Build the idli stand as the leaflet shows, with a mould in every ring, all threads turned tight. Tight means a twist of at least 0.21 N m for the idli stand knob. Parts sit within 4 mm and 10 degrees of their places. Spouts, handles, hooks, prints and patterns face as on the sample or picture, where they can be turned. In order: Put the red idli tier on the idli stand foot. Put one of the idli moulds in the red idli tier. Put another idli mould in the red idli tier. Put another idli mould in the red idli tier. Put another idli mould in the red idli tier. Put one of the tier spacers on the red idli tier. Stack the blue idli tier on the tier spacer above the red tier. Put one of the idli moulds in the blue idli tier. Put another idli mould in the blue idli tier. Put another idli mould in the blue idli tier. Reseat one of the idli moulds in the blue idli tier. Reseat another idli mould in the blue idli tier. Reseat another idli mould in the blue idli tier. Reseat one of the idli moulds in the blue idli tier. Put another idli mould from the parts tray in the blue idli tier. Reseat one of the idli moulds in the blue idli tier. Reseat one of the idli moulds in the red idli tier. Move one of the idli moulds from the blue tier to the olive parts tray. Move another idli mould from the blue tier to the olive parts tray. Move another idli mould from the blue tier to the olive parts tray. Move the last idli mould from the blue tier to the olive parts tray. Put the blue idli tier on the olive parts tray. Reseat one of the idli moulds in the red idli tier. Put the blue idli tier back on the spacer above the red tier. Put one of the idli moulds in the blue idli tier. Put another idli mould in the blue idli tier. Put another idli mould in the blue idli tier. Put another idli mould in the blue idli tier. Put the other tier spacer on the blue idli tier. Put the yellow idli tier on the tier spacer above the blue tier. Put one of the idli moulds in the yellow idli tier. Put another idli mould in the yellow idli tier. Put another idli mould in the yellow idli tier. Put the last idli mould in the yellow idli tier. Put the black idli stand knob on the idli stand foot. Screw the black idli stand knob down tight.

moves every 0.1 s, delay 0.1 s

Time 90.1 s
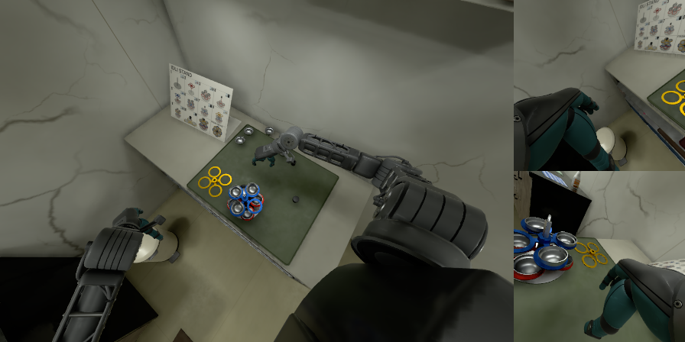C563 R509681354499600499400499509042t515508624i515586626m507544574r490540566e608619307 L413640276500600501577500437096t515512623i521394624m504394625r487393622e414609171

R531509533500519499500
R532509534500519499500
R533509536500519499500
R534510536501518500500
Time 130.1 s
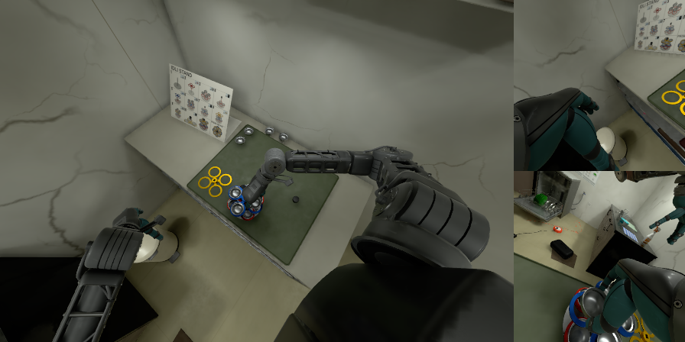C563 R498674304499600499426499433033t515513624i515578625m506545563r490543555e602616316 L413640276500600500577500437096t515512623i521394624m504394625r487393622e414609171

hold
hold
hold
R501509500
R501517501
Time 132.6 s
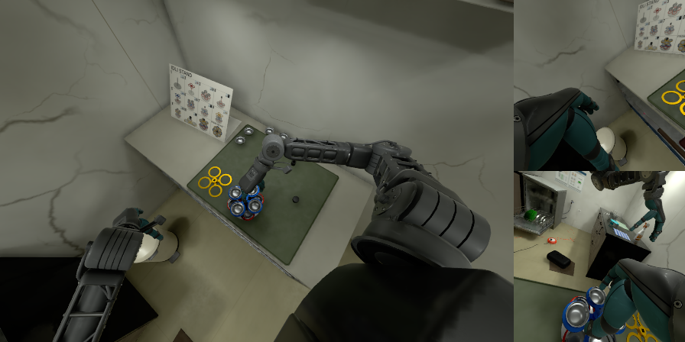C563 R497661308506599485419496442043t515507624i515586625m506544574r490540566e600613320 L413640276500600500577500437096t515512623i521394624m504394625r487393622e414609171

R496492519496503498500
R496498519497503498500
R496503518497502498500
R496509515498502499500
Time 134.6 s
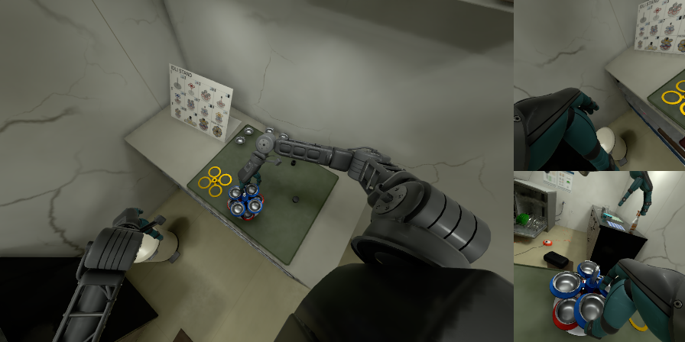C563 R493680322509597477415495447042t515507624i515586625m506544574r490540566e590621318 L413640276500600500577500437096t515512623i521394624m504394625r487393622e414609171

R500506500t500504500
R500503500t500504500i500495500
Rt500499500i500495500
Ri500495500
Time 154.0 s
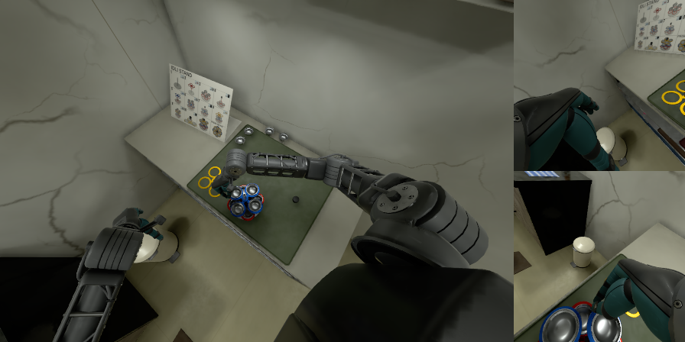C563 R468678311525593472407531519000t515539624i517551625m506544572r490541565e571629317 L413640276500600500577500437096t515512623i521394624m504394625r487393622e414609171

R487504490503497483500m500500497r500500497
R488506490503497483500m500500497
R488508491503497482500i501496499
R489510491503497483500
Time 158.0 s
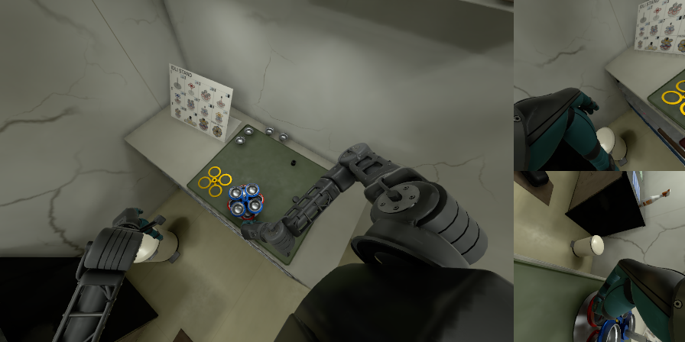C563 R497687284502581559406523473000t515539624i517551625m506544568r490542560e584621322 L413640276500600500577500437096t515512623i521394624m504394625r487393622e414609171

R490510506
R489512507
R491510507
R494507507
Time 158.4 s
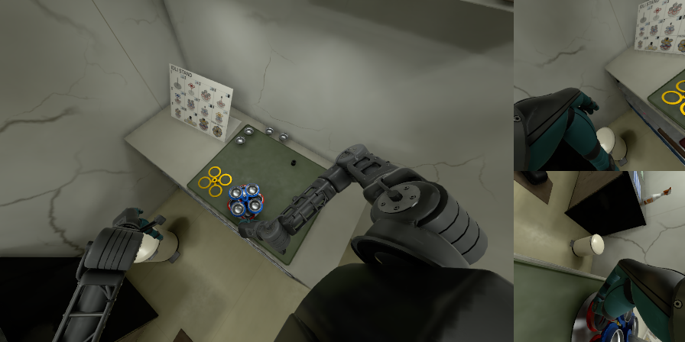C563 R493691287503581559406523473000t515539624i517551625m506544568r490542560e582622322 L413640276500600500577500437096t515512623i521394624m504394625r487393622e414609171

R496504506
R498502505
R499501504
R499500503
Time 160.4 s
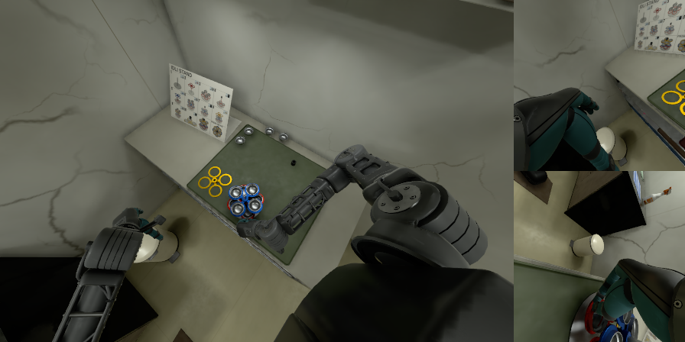C563 R492690287503581559406523473000t514540623i517551625m506544565r490542557e581622321 L413640276500600500577500437096t515512623i521394624m504394625r487393622e414609171

R498501499498489491500t500486501i498516501m500500506r500498506
R497500499497487489500t500485500i498519500m500500506r500499506
R498500500497486488500i498513499m500500505
R498500499498486488500m500500502r500500502e484491511
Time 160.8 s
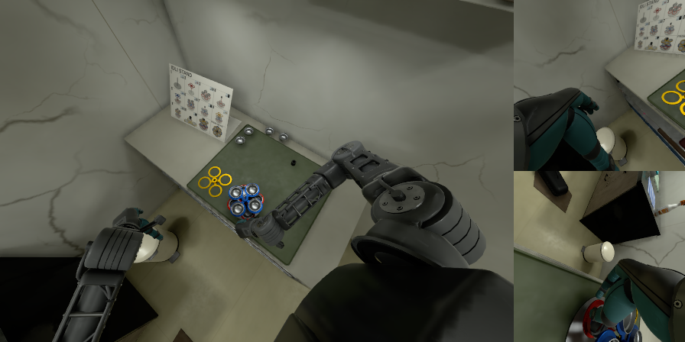C563 R492690286504582557415533458014t514526624i516567626m506544572r490540565e578620324 L413640276500600500577500437096t515512623i521394624m504394625r487393622e414609171

R498500499498486488500m500500502
R498500499497486488500
R498500499497486488500
R499500499497486488500
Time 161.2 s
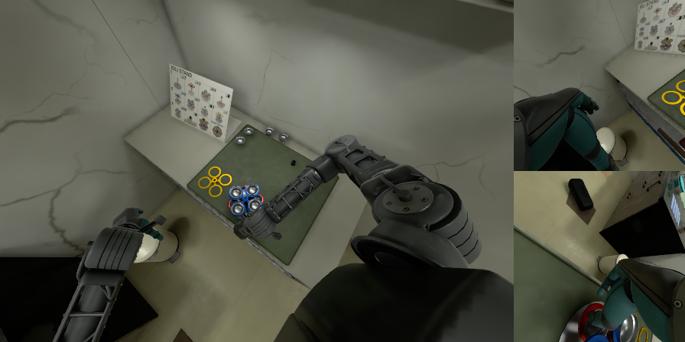C563 R491691286506583556432544442018t515524624i515570625m506544574r490540566e572617328 L413640276500600500577500437096t515512623i521394624m504394625r487393622e414609171

R498500499498486488500
R498500500498486488500t500501501
R498500500498486488500
R498500499497487488500
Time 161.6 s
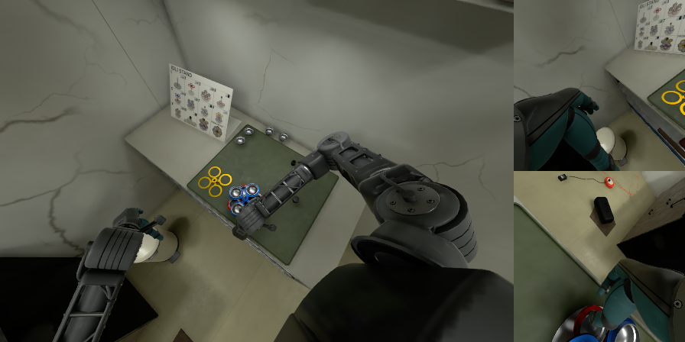C563 R490691285509583555453552429018t515524624i515570625m506544574r490540566e565616329 L413640276500600500577500437096t515512623i521394624m504394625r487393622e414609171

R498501499497487487500
R498501499498486487500
R498500499498489490500
R499500499499494495500
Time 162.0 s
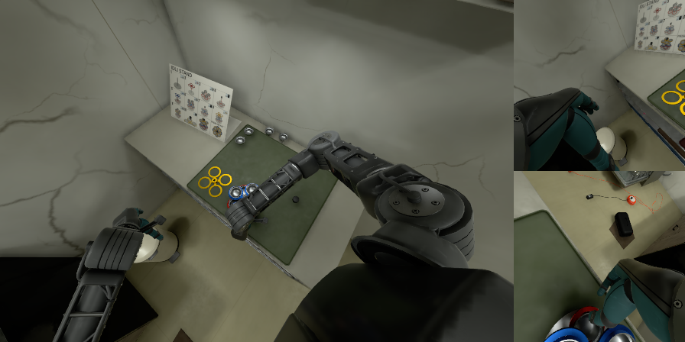C563 R490691285513583555477556420017t515524625i515570625m506544574r490540566e557615330 L413640276500600500577500437096t515512623i521394624m504394625r487393622e414609171

hold
hold
hold
R500504504
R500509508
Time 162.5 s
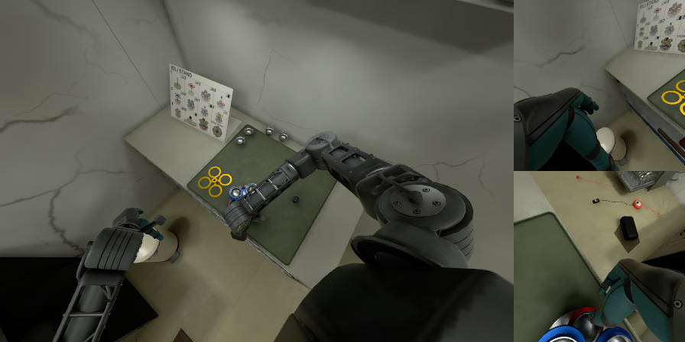C563 R490691285513583554481556419017t515524625i515570625m506544574r490540566e555615329 L413640276500600500577500437096t515512623i521394624m504394625r487393622e414609171

R500511509
R500510506
R500508503
R500507501
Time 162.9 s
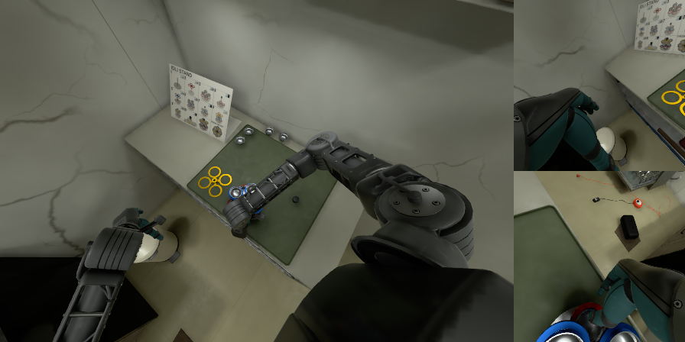C563 R489695288514583554481556419018t515524625i515570625m506544574r490540566e555615329 L413640276500600500577500437096t515512623i521394624m504394625r487393622e414609171

hold
R500502499t501500499
R500501498
R500501497
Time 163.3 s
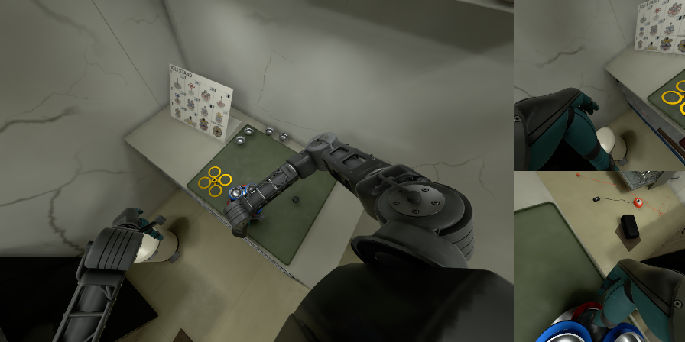C563 R490697288514583554481556419018t515524625i515570625m506544574r490540566e555616329 L413640276500600500577500437096t515512623i521394624m504394625r487393622e414609171

R500500497t501502500
hold
R501499498t501504500
hold
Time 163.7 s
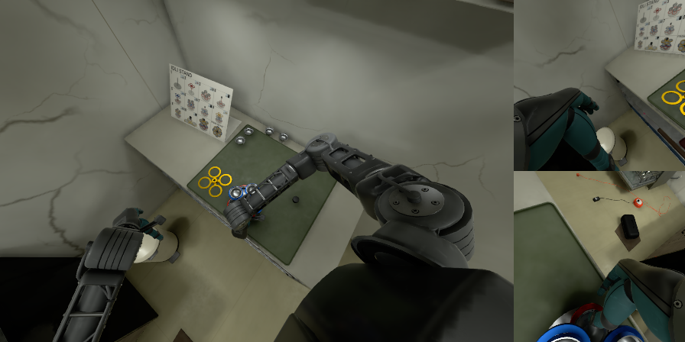C563 R490697287513583554480556420020t515522624i515570625m506544574r490540566e555616329 L413640276500600500577500437096t515512623i521394624m504394625r487393622e414609171

hold
R500500499t501505499
R500499499
R500497500
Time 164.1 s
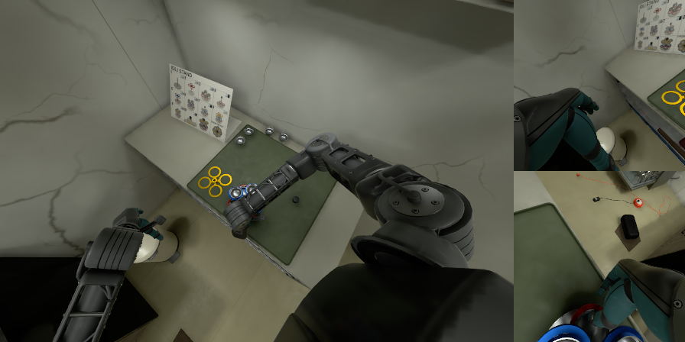C563 R490696287513583554481556419019t514523625i515570625m506544574r490540566e555616329 L413640276500600501577500437096t515512623i521394624m504394625r487393622e414609171

R500493499t502505499
R501490497
R501489493t501503500
R501491492t500500501
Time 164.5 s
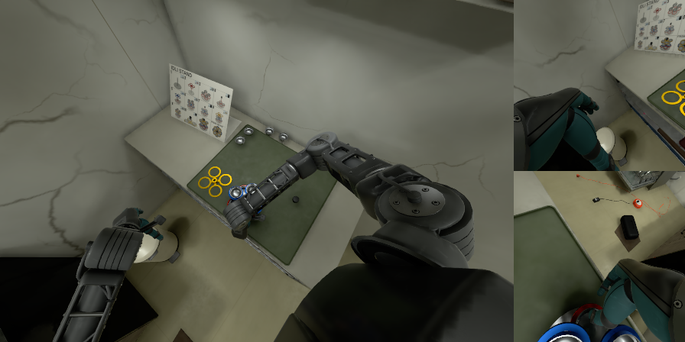C563 R490694287513583554481556419015t516526624i515570625m506544574r490540566e555615329 L413640276500600500577500437096t515512623i521394624m504394625r487393622e414609171

R500494494t499498501
Rt499497500
Rt499498500
hold
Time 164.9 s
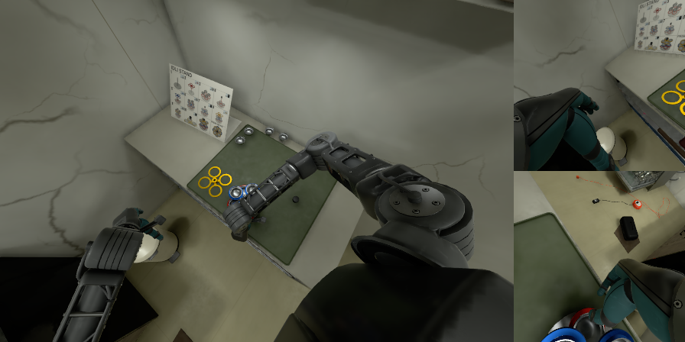C563 R490691284513583554480556419017t515525624i515570625m506544574r490540566e555615329 L413640276500600500577500437096t515512623i521394624m504394625r487393622e414609171

hold
R501505497
R501509494
R502511494
R501509497
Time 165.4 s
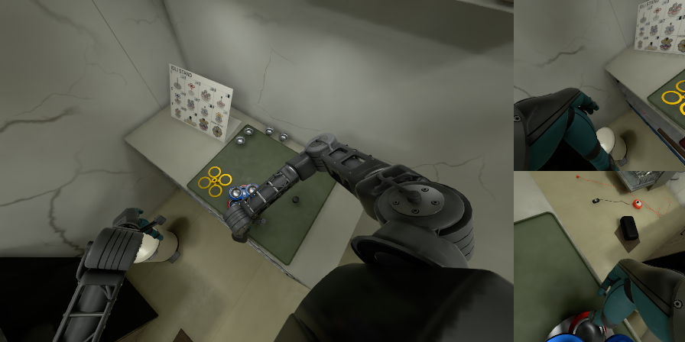C563 R490694283513583554480556420017t515524624i515570625m506544574r490540566e555616328 L413640276500600500577500437096t515512623i521394624m504394625r487393622e414609171

R500508500
R500506501
R500504502
R500502502
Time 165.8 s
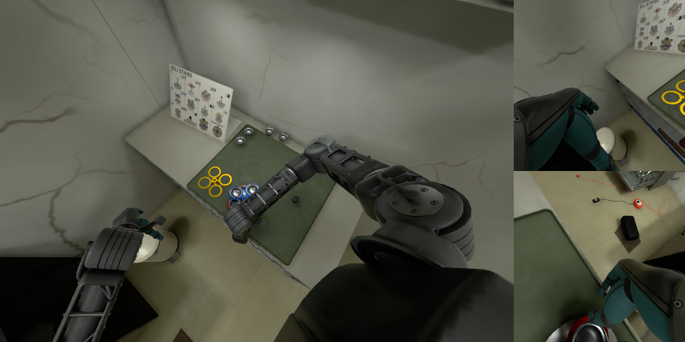C563 R490696283513583554480556419018t515524624i515570625m506544574r490540566e554618327 L413640276500600500577500437096t515512623i521394624m504394625r487393622e414609171

R500500502
R499499502
R499498502
R500498502t500499500
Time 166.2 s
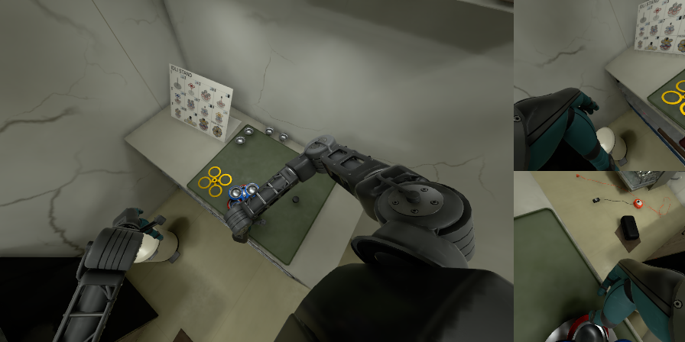C563 R490697283513583554481556419017t515525624i515570625m506544574r490540566e555617328 L413640276500600500577500437096t515512623i521394624m504394625r487393622e414609171

R500498502
hold
R499499501
Rt499497500
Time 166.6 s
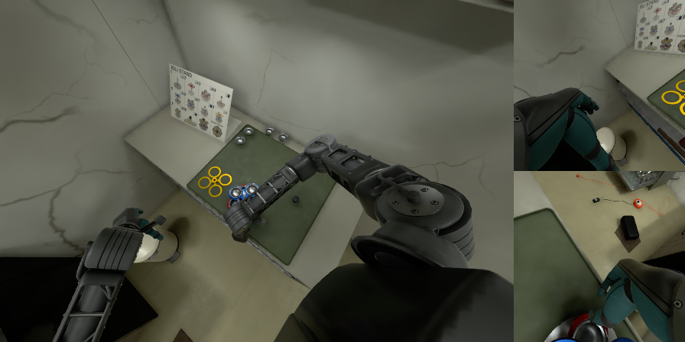C563 R490696284513583554480556419016t516526624i515570625m506544574r490540566e555617328 L413640276500600500577500437096t515512623i521394624m504394625r487393622e414609171

R500499499
R501499497
R501500495t499497501
R501501495t500499500
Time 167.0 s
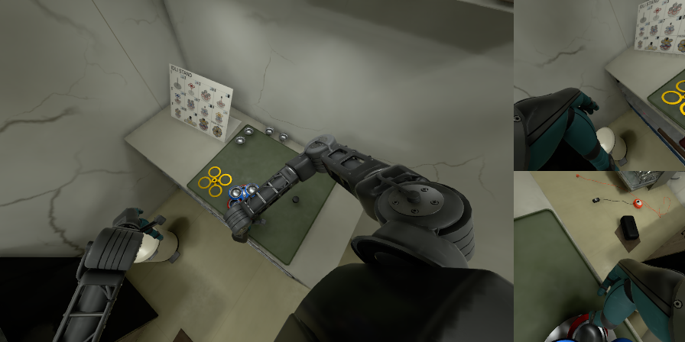C563 R490695283513583554480556420018t515524624i515570625m506544574r490540566e555617328 L413640276500600500577500437096t515512623i521394624m504394625r487393622e414609171

Rt500501500
R501500499
hold
hold
hold
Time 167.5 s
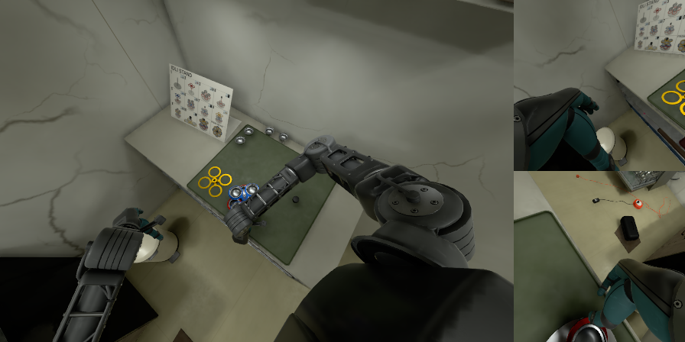C563 R491696282513583554480556419018t515524624i515570625m506544574r490540566e555618327 L413640276500600500577500437096t515512623i521394624m504394625r487393622e414609171

R500491500t500487500i500513500
R500483501t500483500i500517500
R500479502
R501481504
R501481506498501501500
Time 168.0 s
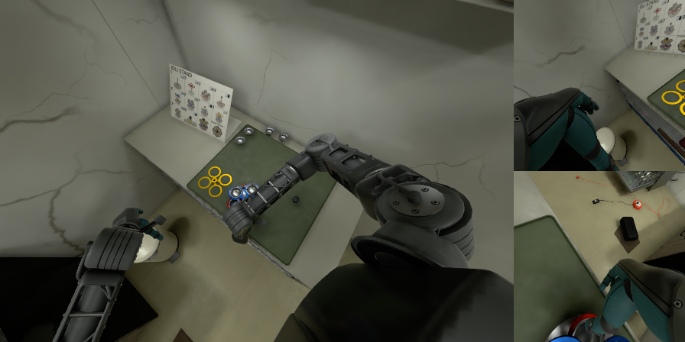C563 R491690283513583554480556419040t515510624i515585625m506544575r490540566e555616329 L413640276500600501577500437096t515512623i521394624m504394625r487393622e414609171

R502482509496502501500
R504484511493503502500i500499500
R504486513490503504500
R505487516487504505500
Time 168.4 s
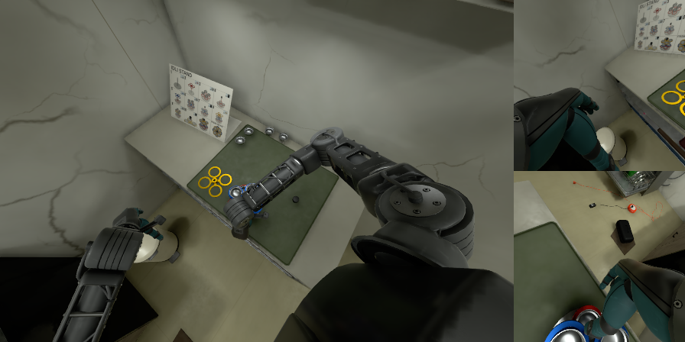C563 R492683285513586550478551417043t515507624i515587625m506544575r490540566e559612332 L413640276500600501577500437096t515512623i521394624m504394625r487393622e414609171

R506488518485505505500
R506490519484505505500
R507491520484505506500
R507492522484506506500
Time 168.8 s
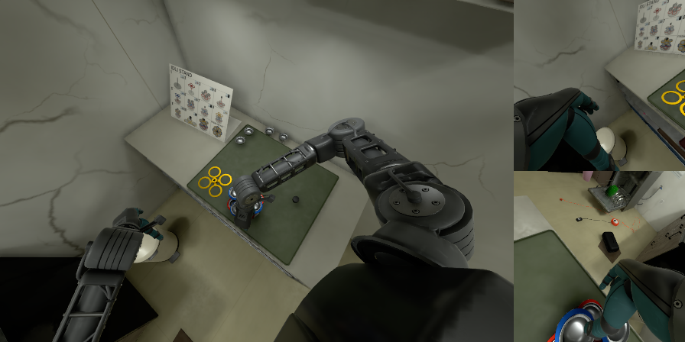C563 R494679291509595531469532410043t515507624i515586625m506544575r490540566e572605336 L413640276500600501577500437096t515512623i521394624m504394625r487393622e414609171

R507494523484506506500
R507495525484506506500
R508496525485505505500
R506497517490503503500
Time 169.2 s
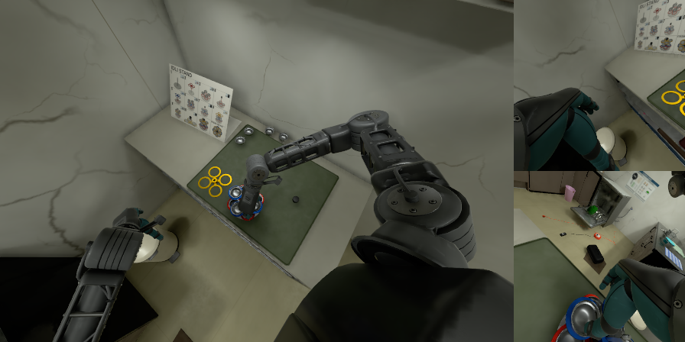C563 R496676299503600509460509409043t515507624i515586625m506544575r490540566e584599336 L413640276500600501577500437096t515512623i521394624m504394625r487393622e414609171

hold
R499500499
hold
hold
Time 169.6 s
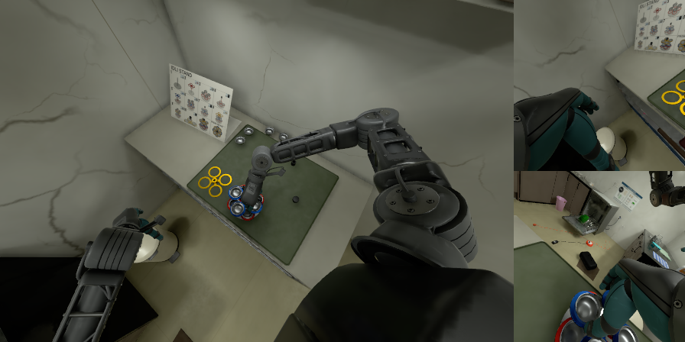C563 R497676303500600500458500409043t515507624i515586625m506544575r490540566e587597336 L413640276500600500577500437096t515512623i521394624m504394625r487393622e414609171

R501508499499500501500e498499501
R501516498e498504499
R501519499e497507498
R501515499e497507498
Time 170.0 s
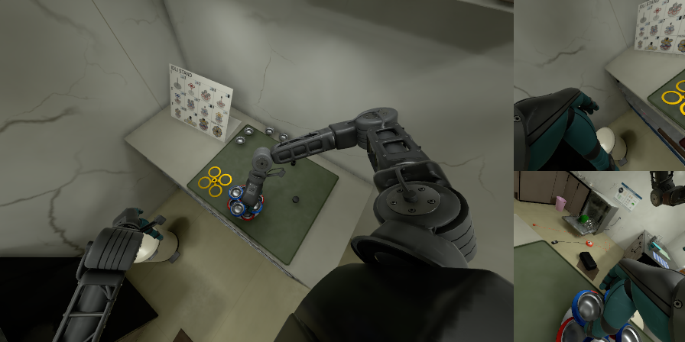C563 R498678303499600499458499409043t515507624i515586625m506544575r490540566e587597336 L413640276500600500577500437096t515512623i521394624m504394625r487393622e414609171

R500509500
hold
hold
Rt500505500i500494500
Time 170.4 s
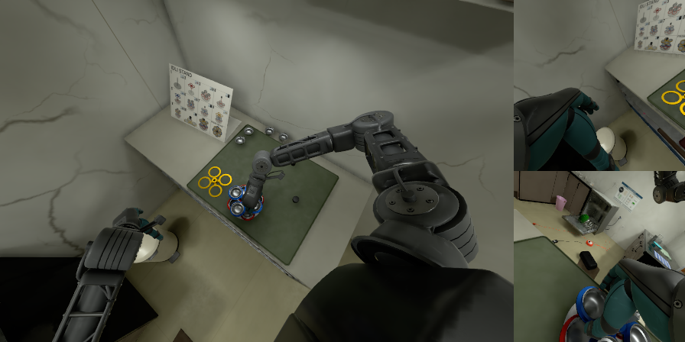C563 R498683303499600499458499409043t515507624i515586625m506544575r490540566e586599335 L413640276500600500577500437096t515512623i521394624m504394625r487393622e414609171

hold
Rt500505500i500494500
Rt500501500i500498500
Rt500505500i501495500m500500498r500500499
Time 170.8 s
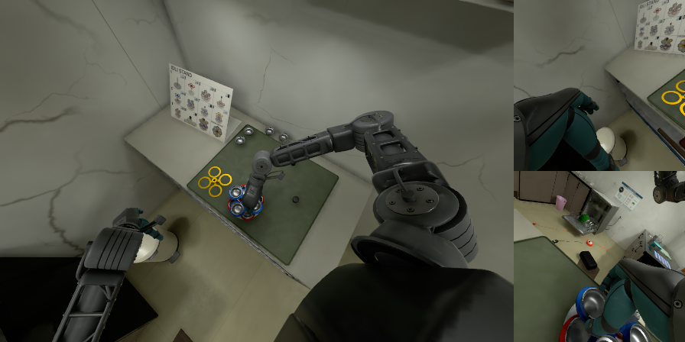C563 R498683303499600499458499409036t515511624i515581625m506544575r490540566e586599336 L413640276500600500577500437096t515512623i521394624m504394625r487393622e414609171

Rt500506500i501495500m500500497r500500497
Rt501508500i501493500m500500497
Rt501509499i501491499m500500497r500500497
Rt501510499i501490499m500500497r500500497
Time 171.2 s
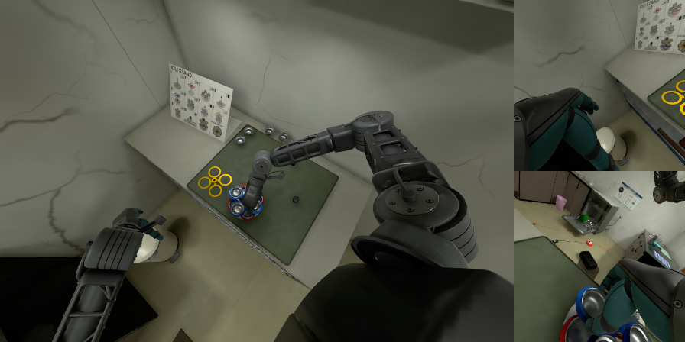C563 R498682303499600499458499409034t515512624i515579625m506544572r490540563e586599336 L413640276500600500577500437096t515512623i521394624m504394625r487393622e414609171

R500497500t500511499i500489499m500500497
R500494500m500500497r500501497
R500492500t501510499m500500497r500501497
R501491501
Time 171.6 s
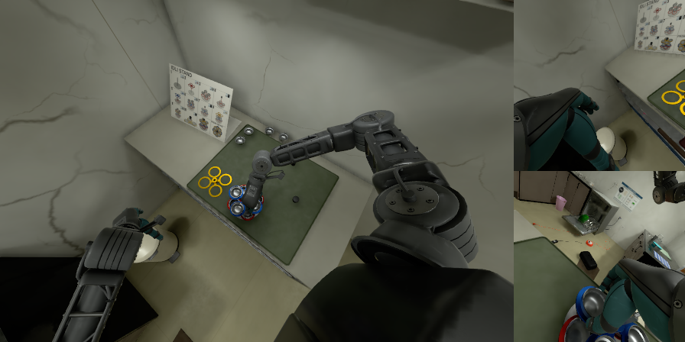C563 R498681303499600499458499409033t514514624i515579626m506544568r490540560e586599336 L413640276500600500577500437096t515512623i521394624m504394625r487393622e414609171

R501488501m500500497r500501498
R503487501
R509490504499500500500
R518496508m500501498r500501499
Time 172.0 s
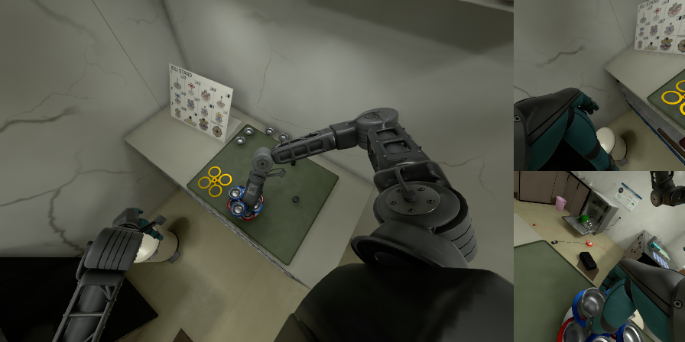C563 R498677303499600499458499409033t515514624i514578626m506544565r490542557e588597336 L413640276500600500577500437096t515512623i521394624m504394625r487393622e414609171

R528502513
R535505516
R535508516
R531509514
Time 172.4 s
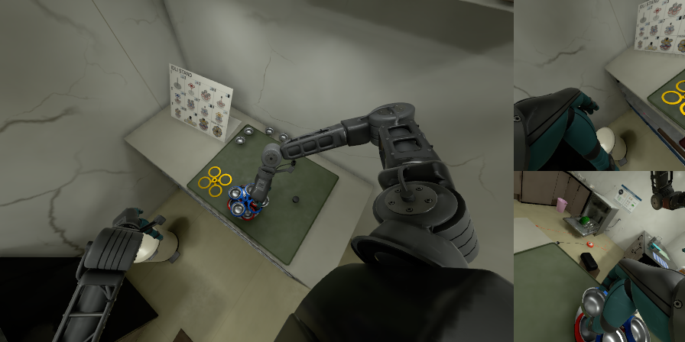C563 R508677308499600498458498409033t515514624i514578626m506545563r490543556e595591335 L413640276500600501577500437096t515512623i521394624m504394625r487393622e414609171

R525510512
R522511511
R519514509
R516516507
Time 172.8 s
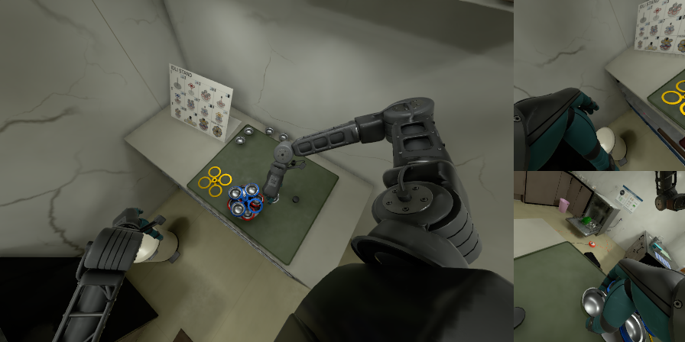C563 R519681313499600498458498409033t515514624i514578626m506545563r490543556e602586334 L413640276500600501577500437096t515512623i521394624m504394625r487393622e414609171

R513518506
R510519505
R507521503
R504521501
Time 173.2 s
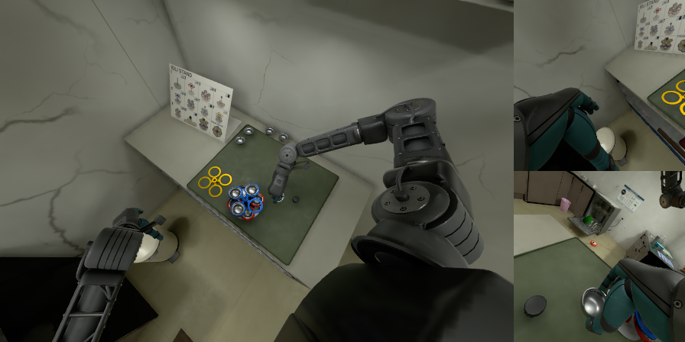C563 R524688315499600498458498409033t515514624i514578626m506545563r490543556e602587333 L413640276500600500577500437096t515512623i521394624m504394625r487393622e414609171

R502515500501500500500
hold
Rt500510499i502489498
hold
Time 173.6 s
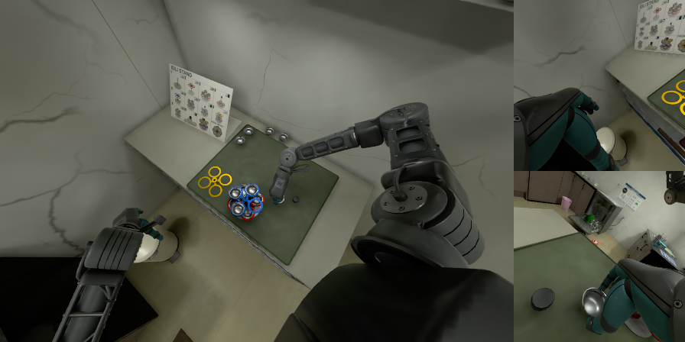C563 R526694316499600499458498409033t515514624i514578626m506545563r490543556e601590333 L413640276500600500577500437096t515512623i521394624m504394625r487393622e414609171

hold
R500504500
R500508501
R500510500
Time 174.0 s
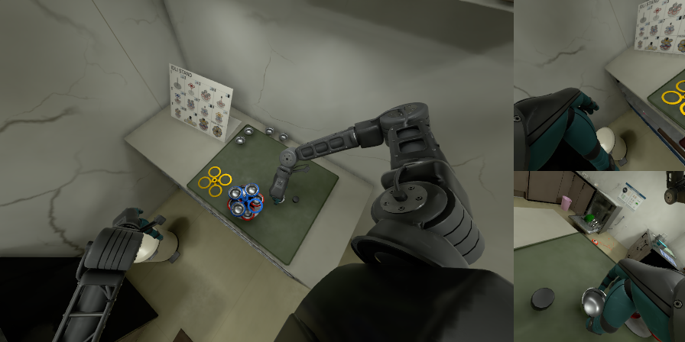C563 R526694316499600499458499409033t515513624i516578625m506545563r490543556e601590333 L413640276500600500577500437096t515512623i521394624m504394625r487393622e414609171

R500508500t500508499i500493499
R500506500t500503500i500497500
Rt500499500i500501500
Rt500497500i500503500
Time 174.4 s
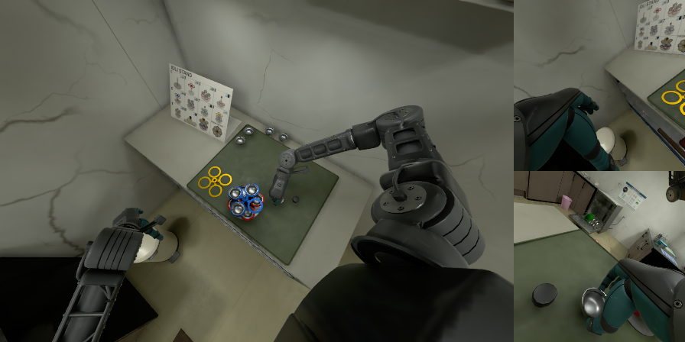C563 R526697316499600499458499409034t515513624i515578625m506545563r490543556e600592332 L413640276500600500577500437096t515512623i521394624m504394625r487393622e414609171

Rt500495500i500505500
hold
R500501500t500498500i500503500m500499503r500499503
Rm500499507r500499505
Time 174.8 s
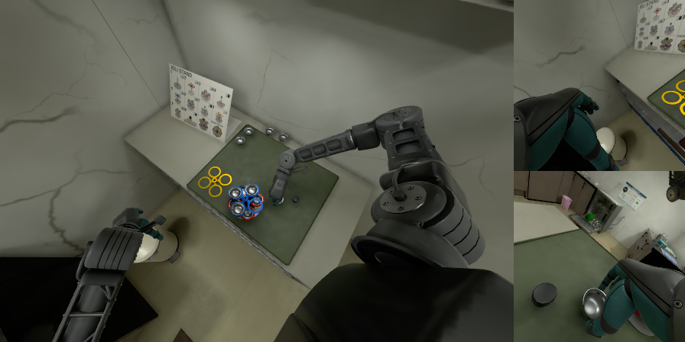C563 R525698316499600499458499409041t515508624i515583625m506545563r490543556e600592332 L413640276500600500577500437096t515512623i521394624m504394625r487393622e414609171

R500496500t501499500i500503500m500499508r500499505
R500488500t500499500m500500506r500499505
R498479500m500500505r500499505
R495475499r500499504
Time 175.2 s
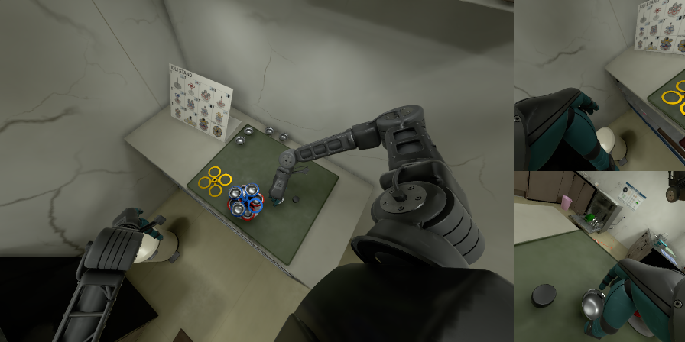C563 R525696316499600499458498409042t515507624i515586625m506543571r490541562e601591332 L413640276500600500577500437096t515512623i521394624m504394625r487393622e414609171

R489473498
R485474497
R479476496499500500500
R474478494e489502505
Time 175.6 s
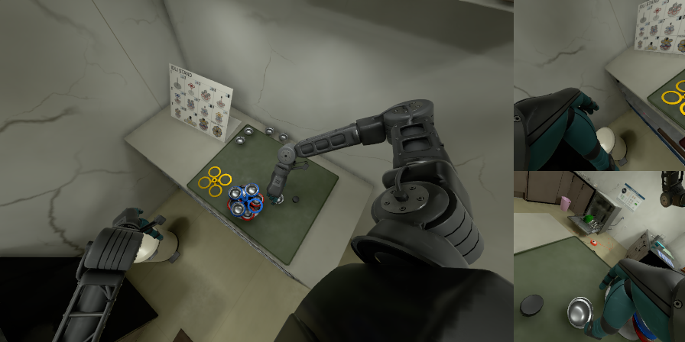C563 R522686315499600499458499409043t515507624i515586625m506543574r490540566e602587333 L413640276500600500577500437096t515512623i521394624m504394625r487393622e414609171

R468479493499501499500e484505507
R463480493499503498500
R458481492498504497500
R452481491498506496500
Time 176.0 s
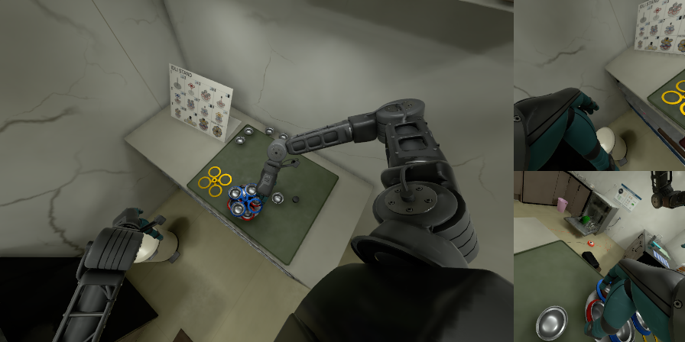C563 R510677313501600498456498410043t515507624i515586625m506543574r490540566e596589335 L413640276500600500577500437096t515512623i521394624m504394625r487393622e414610171

R451481494498506495500
R453482498498506495500
R460485502498505496500
R466487506498504497500
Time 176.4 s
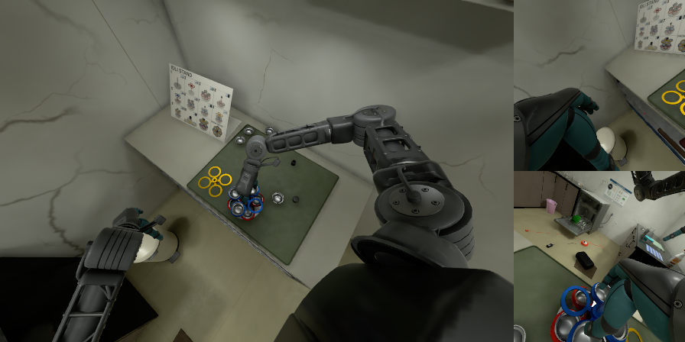C563 R491669310507600495449499414043t515507624i515586625m506543574r490540566e582596338 L413640276500600500577500437096t515512623i521394624m504394625r487393622e414609171

R473491510498504497500
R477494514499504498500
R482502515499503498500
R486510513499502498500
